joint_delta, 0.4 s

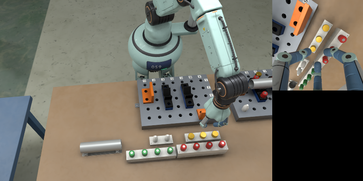R joints -13 33 83 -2 59 15, 533 122 160, -3 -1 -100, 100 -2 -3, 32, tips 0 -25 147, 21 12 147, -21 12 146. Torso joints 282. Base. Camera 921 -195 961, -59 4 -81, 10 99 -3

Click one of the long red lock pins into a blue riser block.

R512606389501482478505t500498500i502502500m498502500
